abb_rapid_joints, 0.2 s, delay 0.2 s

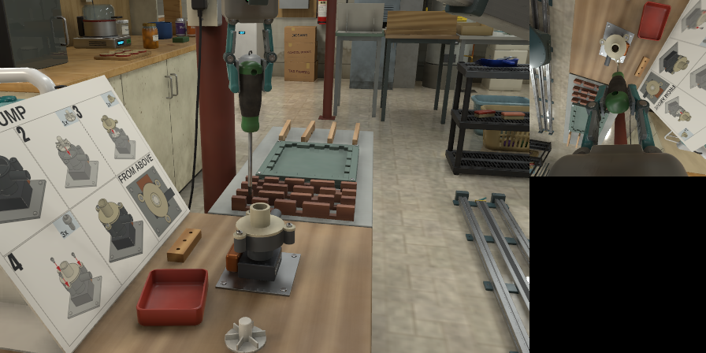R joints -23 107 233 218 0 -107 90, 849 345 288, 0 0 -100, 92 39 0, 32. Torso joints 514. Base. Camera 678 1035 407, 20 -92 -35, -98 -21 0
MoveAbsJ [-23.4,107.3,233.0,218.1,-0.1,-107.2,90.2], vmax, fine, tool0;
g_MoveTo 32.3;
Set_torso [514.4];
Set_base [0.0,0.0,0.0];

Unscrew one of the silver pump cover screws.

MoveAbsJ [-23.4,106.4,230.3,216.0,-0.1,-106.4,145.8], vmax, fine, tool0;
g_MoveTo 0.1;
Set_base [0.0,-0.2,0.0];
